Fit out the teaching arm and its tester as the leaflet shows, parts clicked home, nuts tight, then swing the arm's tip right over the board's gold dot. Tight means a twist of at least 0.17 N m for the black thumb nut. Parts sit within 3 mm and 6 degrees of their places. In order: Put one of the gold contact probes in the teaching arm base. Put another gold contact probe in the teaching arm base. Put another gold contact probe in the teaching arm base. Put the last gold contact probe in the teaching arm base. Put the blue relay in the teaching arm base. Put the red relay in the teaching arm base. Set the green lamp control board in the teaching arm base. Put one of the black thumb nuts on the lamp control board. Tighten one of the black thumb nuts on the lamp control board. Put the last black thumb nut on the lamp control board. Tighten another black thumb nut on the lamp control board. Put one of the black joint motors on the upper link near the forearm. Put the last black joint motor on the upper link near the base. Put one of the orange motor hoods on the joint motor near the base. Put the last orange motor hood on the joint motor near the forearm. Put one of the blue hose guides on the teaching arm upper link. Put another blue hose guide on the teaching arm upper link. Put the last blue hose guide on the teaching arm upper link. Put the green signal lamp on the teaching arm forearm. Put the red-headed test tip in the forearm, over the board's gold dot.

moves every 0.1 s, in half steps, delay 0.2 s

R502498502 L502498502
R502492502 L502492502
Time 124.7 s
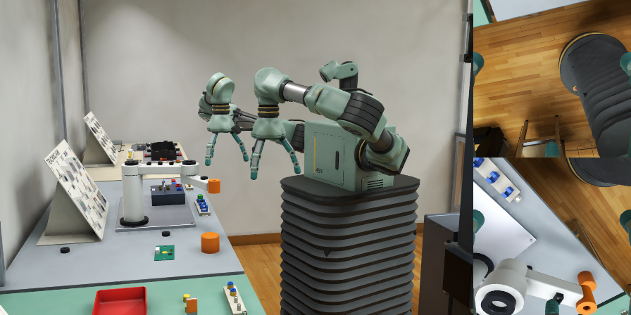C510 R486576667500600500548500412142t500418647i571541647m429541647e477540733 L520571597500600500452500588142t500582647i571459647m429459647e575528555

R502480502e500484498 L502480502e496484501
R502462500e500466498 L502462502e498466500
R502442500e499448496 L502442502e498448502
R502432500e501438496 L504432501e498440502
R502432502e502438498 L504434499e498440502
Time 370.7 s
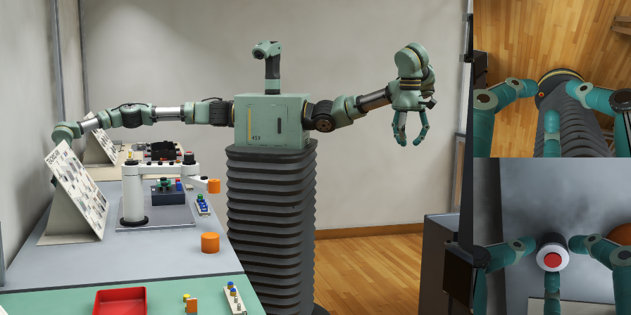C510 R328623741500600500598500480037t500473646i523513646m477513646e391549771 L624554618500600500440500420034t500525647i522487647m479488647e652516679

Rt500504500i499500500m504498500
Rt500499500i499499500m501500500
Rt500507497i489494495m510494495
Rt500513494i482489491m516490491
Ri482489491m517490491
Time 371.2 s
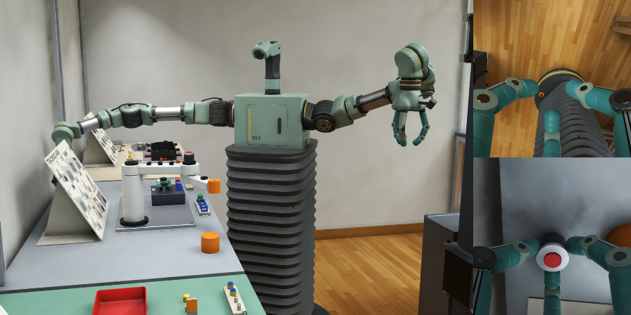C510 R328623741500600500598500480031t500476647i521513647m481511647e391549771 L624554618500600500440500420034t500525647i522487647m479488647e652516679

Rt500513495m516491492
hold
hold
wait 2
R506494499
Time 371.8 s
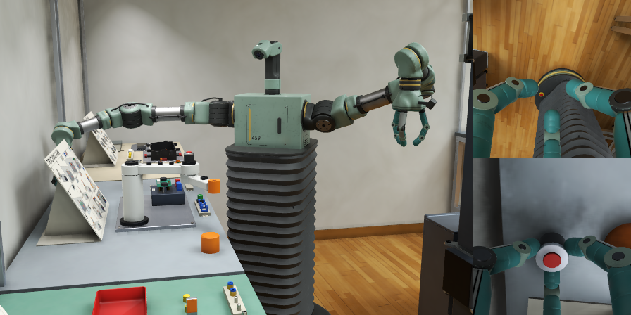C510 R328623741500600500598500480028t500477646i520511646m482510646e391549771 L624554618500600500440500420034t500525647i522487647m479488647e652516679

hold
hold
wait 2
R502490502
R504482501
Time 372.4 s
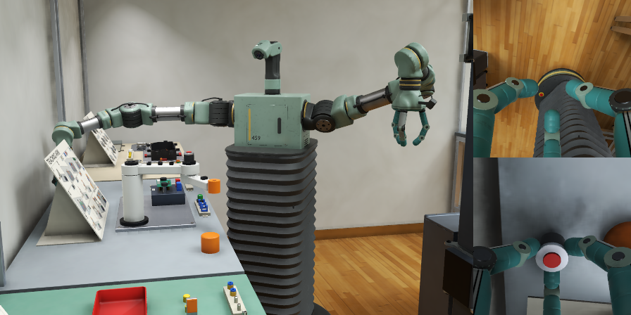C510 R329623741500600500598500480028t500477646i520511646m482510646e391548771 L624554618500600500440500420034t500525647i522487647m479488647e652516679

R507462503
R513440504500498500500
R535412502500494500500
R562392498500488500500t500516493i480487489m519490490
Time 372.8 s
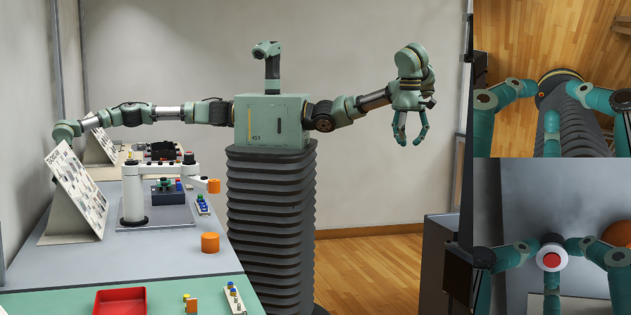C510 R329620741500600500598500480028t500477646i520511646m482510646e391548772 L624554618500600500440500420034t500525647i522487647m479488647e652516679

R594386482500480500500t500518492i478486487m521489488
R618390464500472500500t500518491i477486486m522488487
R631398445500464500500
R636406428500460500500
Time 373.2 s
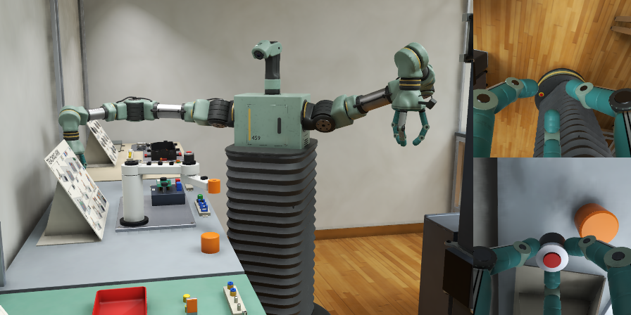C510 R338605740500600500599500487027t500478646i520511646m483510646e392544784 L624554618500600500440500420034t500525647i522487647m479488647e652516679

R636414416500458500500
R636420408502458500500
R635424402502456500500
R633428396502456498500
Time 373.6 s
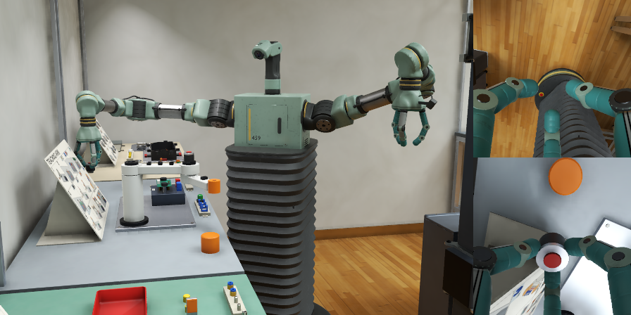C510 R359591728500600500600501507027t500478646i520511646m483510646e393545790 L624554618500600500440500420034t500525647i522487647m479488647e652516679

R628430391500454498500
R625432386500454498500
R620434382500454498500e503430388
R617436379500456498500
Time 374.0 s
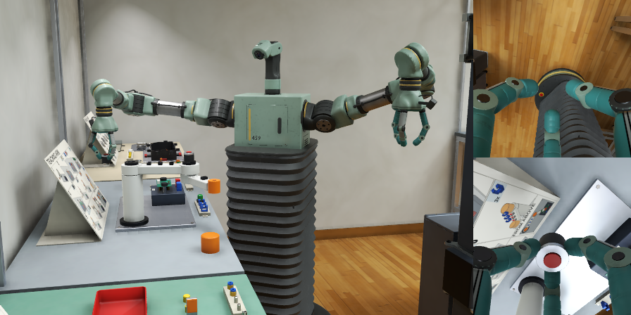C510 R379580712499600500595501531027t500478646i520511646m483510646e392539781 L624554618500600500440500420034t500525647i522487647m479488647e652516679

R612438373500456498500
R605440368500456498500
R598444362500456498500
R589448357498456500500
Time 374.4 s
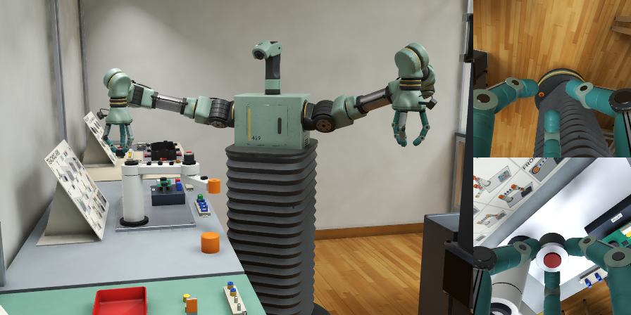C510 R396570692500600500585500553027t500478646i520511646m483510646e393528764 L624555618500600500440500420034t500525647i522487647m479488647e652516679

R574460360498460500500
R553474367498464500500
R530496400498474498500
R511514433
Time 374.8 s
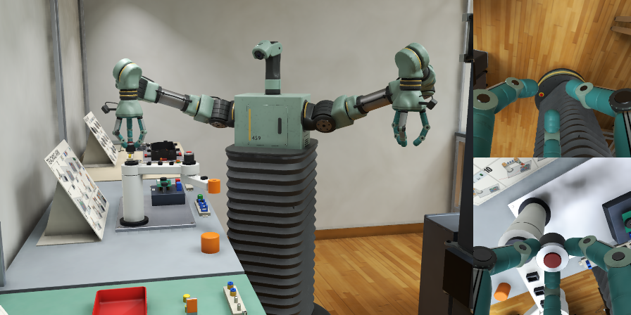C510 R410563670500600501571500571027t500478646i520511646m483510646e400519741 L624555618500600500440500420034t500525647i522487647m479488647e652516679

R501518469
R496512489498498500500i477485486
hold
hold
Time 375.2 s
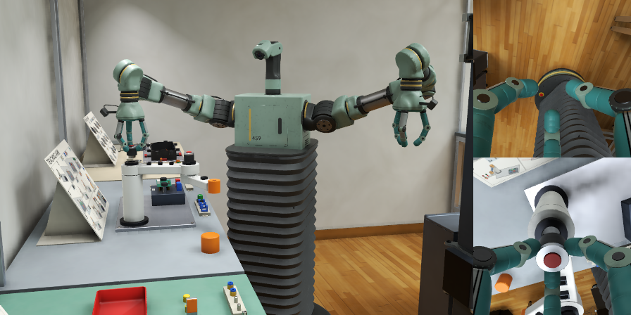C510 R412565658500600500564500577027t500478646i520511646m483510646e405518728 L624555618500600500440500420034t500525647i522487647m479488647e652516679

hold
hold
hold
R499498504
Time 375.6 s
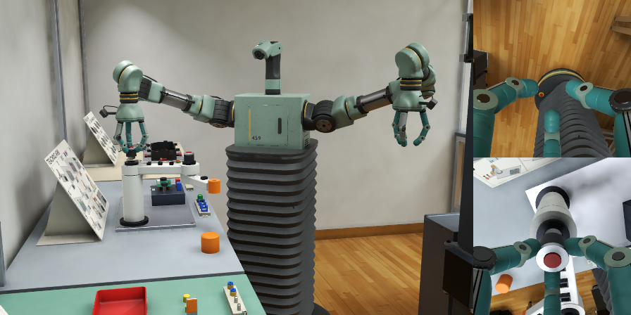C510 R412565658500600500564500577027t500478646i520511646m483510646e405518728 L624555618500600500440500420034t500525647i522487647m479488647e652516679

R497498507
hold
hold
hold
hold
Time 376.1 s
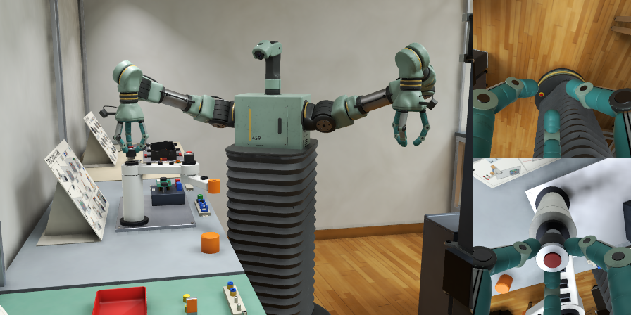C510 R412566658500600500564500577027t500478646i520511646m483510646e405518728 L624555618500600500440500420034t500525647i522487647m479488647e652516679

R500502502
R500508502502500502500
R500514502
R500514502
R501514504
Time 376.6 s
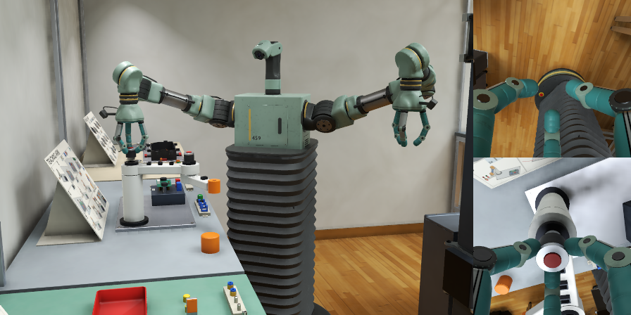C510 R412566658500600500564500577027t500478646i520511646m483510646e405519728 L624555618500600500440500420034t500525647i522487647m479488647e652516679

R499512504
hold
hold
hold
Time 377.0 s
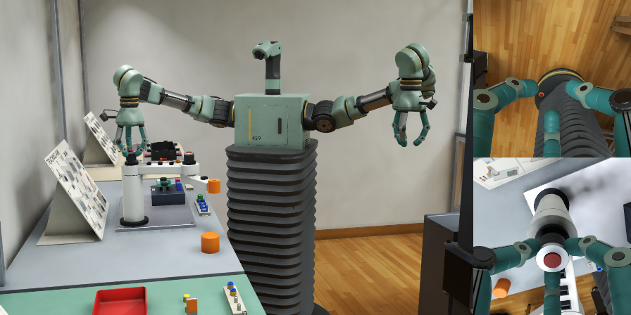C510 R412569658499600501564500577027t500478646i520511646m483510646e405520728 L624555618500600500440500420034t500525647i522487647m479488647e652516679

hold
R498506502
R498514502
R498520502
R499524504
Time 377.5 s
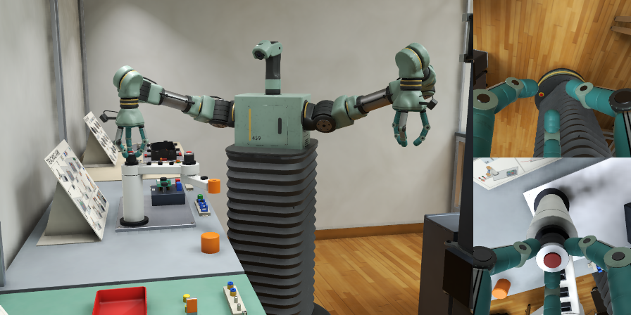C510 R412570658499600501564500577027t500478646i520511646m483510646e405520728 L624555618500600500440500420034t500525647i522487647m479488647e652516679

R498526502
R498522502
R496514503i476487487
R496506503
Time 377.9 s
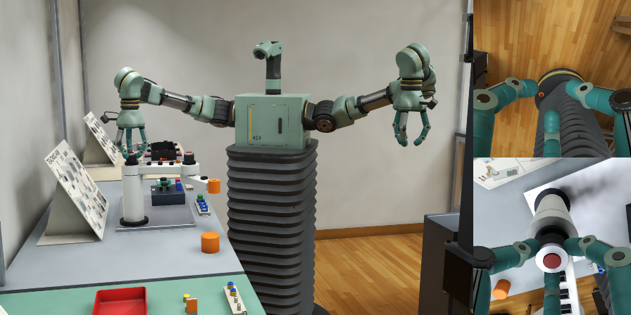C510 R412570658499600500564501577027t500478645i520511646m483510645e404521728 L625555618499600500440500420034t500525647i522487647m479488647e652516679

R496500503
R496494503
R498492502
hold
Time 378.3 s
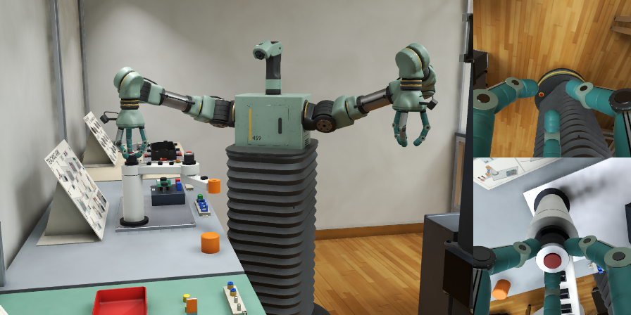C510 R412570658499600501564500577027t500478645i520511646m483510645e404521728 L624555618500600500440500420034t500525647i522487647m479488647e652516679

Ri476486486m522487486
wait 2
Rt500509497i487492494m512493494
R499496504t500501500i499500500m501500500
Rt500499500i501501500m499501500
Rt500498500i502501500m498501500
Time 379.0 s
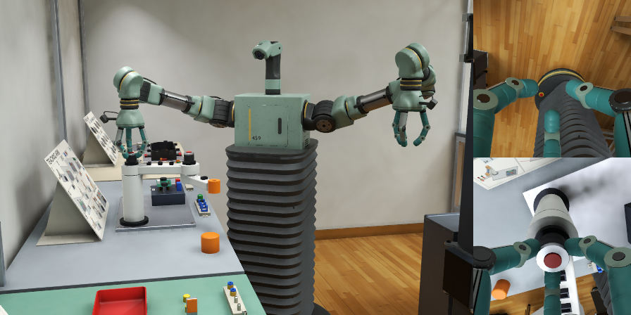C510 R412570658499600501564499577028t500478645i520512646m483511646e405521728 L624555618500600500440500420034t500525647i522487647m479488647e652516679

Rt500497499i503501499m498501499
Rt500496499i503501499m497501499
Rt500498500m498501500
Ri502502500m496502500
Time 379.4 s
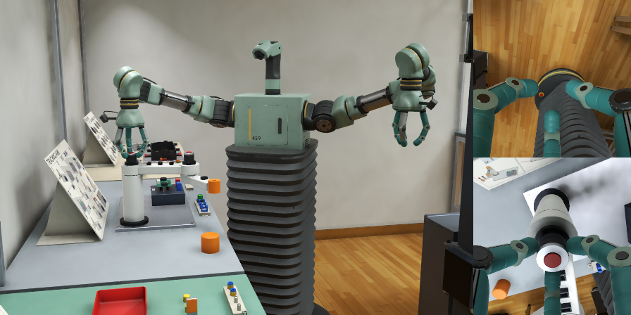C510 R412570658499600501564500577034t500474645i523513646m480512646e404520728 L624555618500600500440500420034t500525647i522487647m479488647e652516679

Rt500499501i502501501m496502501
Rt500498501
R500496502t500498501
R500488502
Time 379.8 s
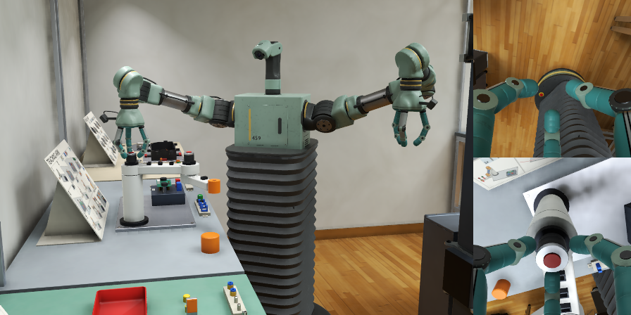C510 R412570659499600501564500577041t500472646i525515647m475514646e404520728 L624555618500600500440500420034t500525647i522487647m479488647e652516679

R498476502t500499500
R498462502t500499500
R500458512t500492500i507504500m493504500
R499460531500504500500t500486500i512507500m487507500
R495474564500508500500
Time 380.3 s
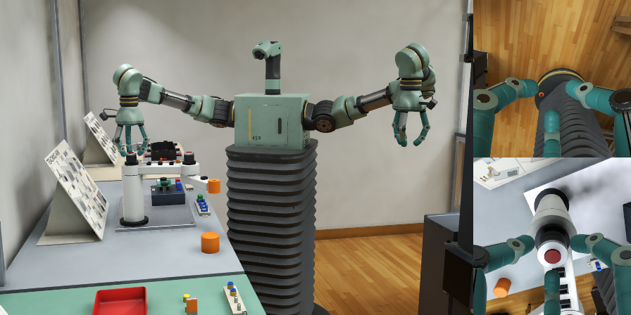C510 R411567658499600501564500577043t500470646i526515647m475515646e405519728 L624555618500600500440500420034t500525647i522487647m479488647e652516679

R487496602500514500500
R476520632500516500500m497502500
R467538650500520500500t500499500
R457552653500522500500
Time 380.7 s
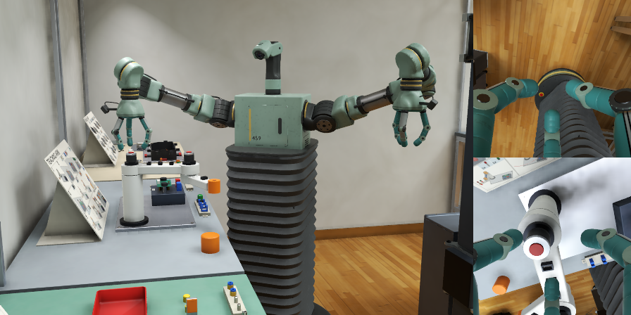C510 R411563666499600501566500575069t500457647i537521647m463521647e403517735 L624555618500600500440500420034t500525647i522487647m479488647e652516679

R451560652500522498500
R442566648500522498500
R435568643500522498500
R428572638500522500500
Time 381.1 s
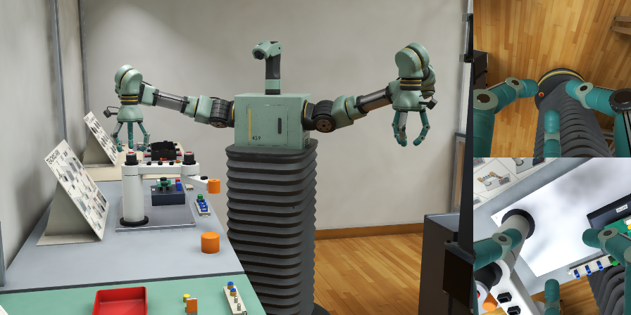C510 R405570689499600500574500567071t500456646i538522647m462522647e394525757 L624554618500600500440500420034t500525647i522487647m479488647e652516679

R421574633500522500500
R414576628502522500500
R409576623502522500500
R402578616502522500500
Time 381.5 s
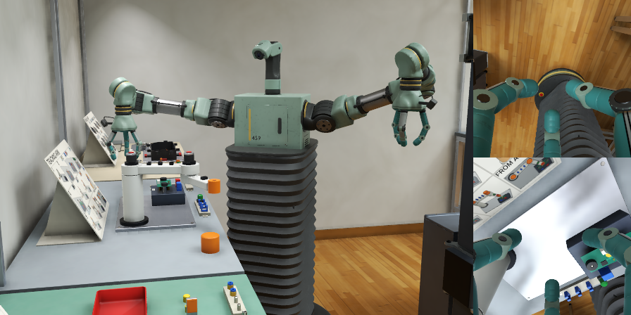C510 R394581710500600500582500558071t500456646i538522647m462522647e392538779 L624554618500600500440500420034t500525647i522487647m479488647e652516679

R397578611500522502500
R390578606500522502500
R385578601500522502500e521540551
R384578591500520502500e513530530
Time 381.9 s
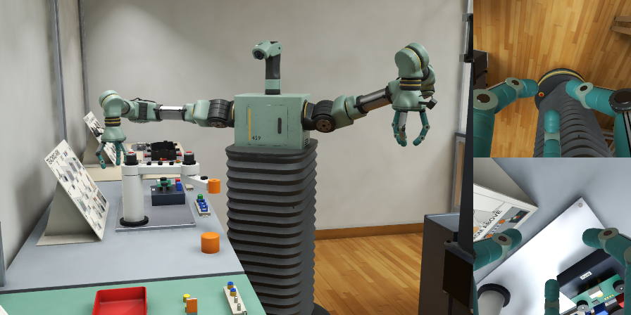C510 R379594729501600500588500547071t500456646i538522647m462522647e395549796 L624554618500600500440500420034t500525647i522487647m479488647e652516679

R386574580500518502500
R401566563500516502500
R425550545500512502500
R450532527
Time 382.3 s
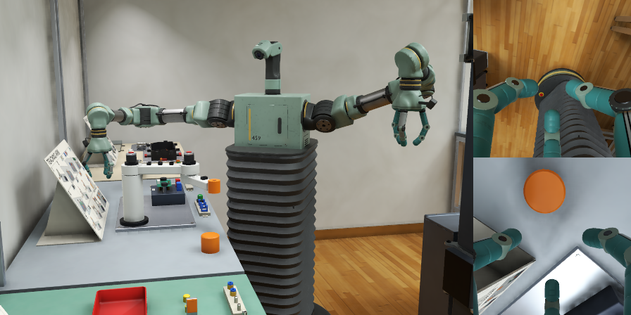C510 R361606743501600500593499537071t500456646i538522647m462522647e398554803 L624554618500600500440500420034t500525647i522487647m479488647e652516679

R474516515
hold
hold
hold
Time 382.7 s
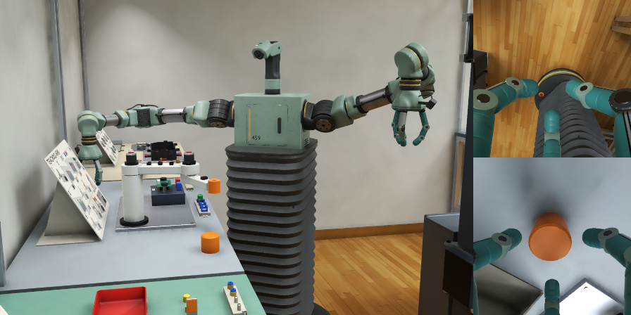C510 R351613749500600500595500532071t500456646i538522647m462522647e397554802 L624554618500600500440500420034t500525647i522487647m479488647e652516679

hold
hold
hold
R502496500
R504496499
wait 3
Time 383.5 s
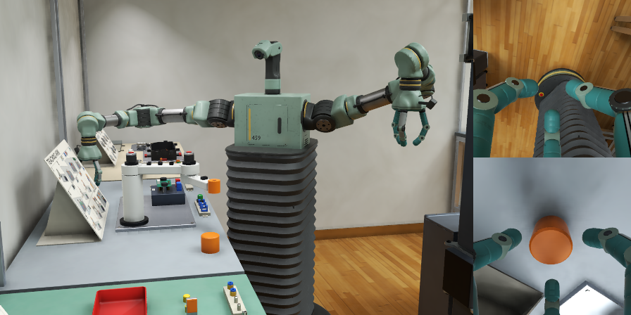C510 R350614749500600500595500532071t500456646i538522647m462522647e397554802 L624554618500600500440500420034t500525647i522487647m479488647e652516679

R502508500t500504500i496498500m504498500
R502518498500502500500i495497499
R502532498t500511498i486492497m514492497
R502538498t500503499i497498499m503498499
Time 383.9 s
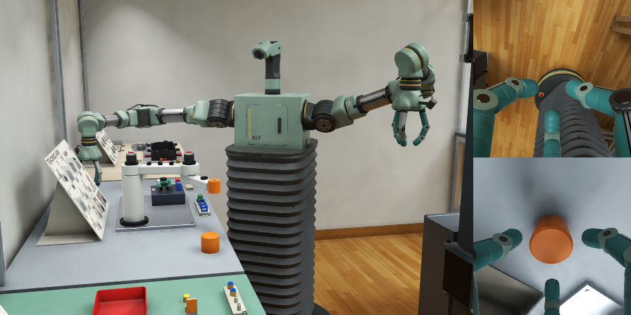C510 R350614749500600500595500532068t500458647i536521647m464521647e397554802 L624554618500600500440500420034t500525647i522487647m479488647e652516679

R502540500t500499501i502501501m499501501
R502536502t500496501
R502524502m497502501
hold
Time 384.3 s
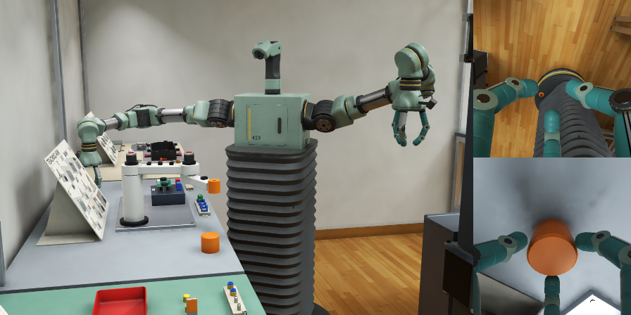C510 R350620748500600501595500531058t500462646i532518646m468519646e397554801 L624554618500600500440500420034t500525647i522487647m479488647e652516679

hold
Rt500504500i496498500m504497500
Ri495497500
Rt500505500m505497500
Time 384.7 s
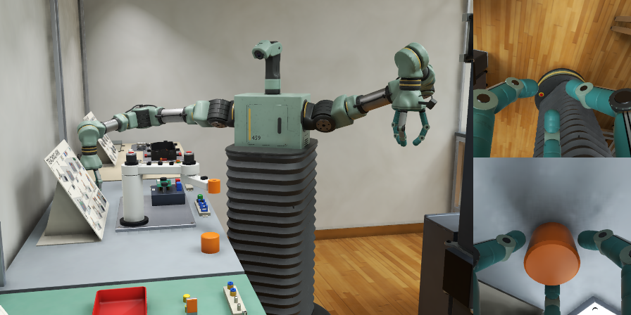C510 R351623748500600500595500531062t500461646i533519647m466520647e397554801 L624554618500600500440500420034t500525647i522487647m479488647e652516679

Rt500505500i495497500m505497500
Ri495497500m505497500
Rt500501500i499499500m501499500
Rt500508498i489493496m511494496
Rt500517494i479488490m521488490
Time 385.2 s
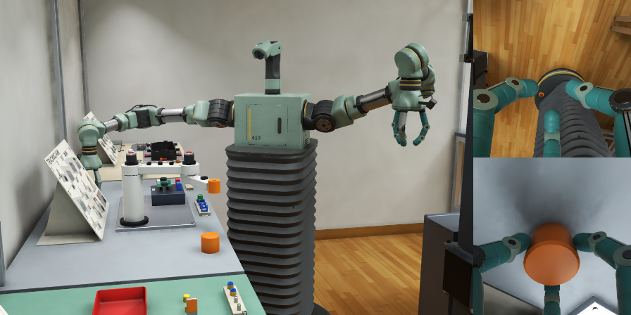C510 R351623748500600500595500531050t500466647i528516647m472516647e397554801 L624554618500600500440500420034t500525647i522487647m479488647e652516679

Rt500523491i472484485m528484485
Rm526485486
Rm526485487
hold
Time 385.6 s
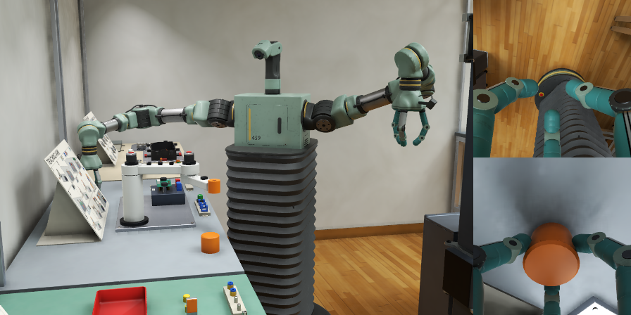C510 R351623748500600500595500531047t500467646i527516646m473515646e397554801 L624554618500600500440500420034t500525647i522487647m479488647e652516679

hold
R500492502
R504484501
R515468495500496500500
R534452488500494500500
R564428471500488500500
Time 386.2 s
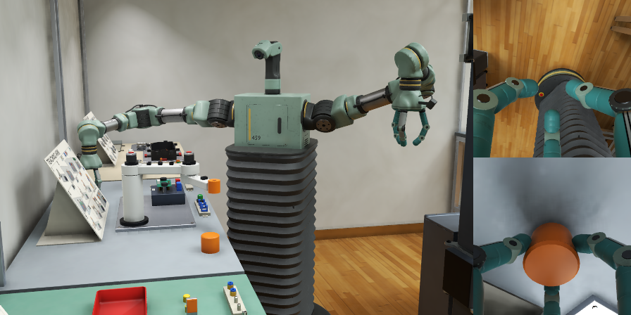C510 R351622748500600500595500531047t500468646i527516646m473515646e397554801 L624554618500600500440500420034t500525647i522487647m479488647e652516679

R590410454500482500500
R609396437500478500500i474483487
R617390423500476500500
R617388413500474498500
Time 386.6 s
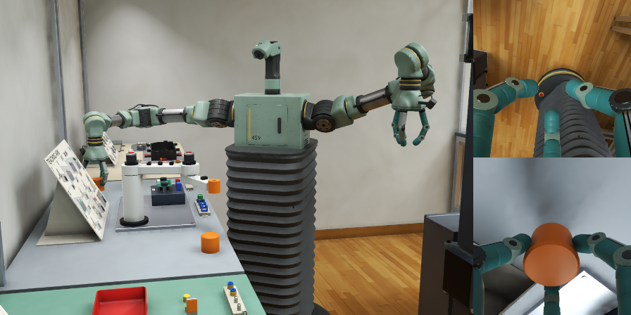C510 R360611743500600500593500538047t500468646i527516646m473515646e398554803 L624554618500600500440500420034t500525647i522487647m479488647e652516679

R616390405500472498500
R610392398502470498500
R608392392502470498500
R600394386500470500500
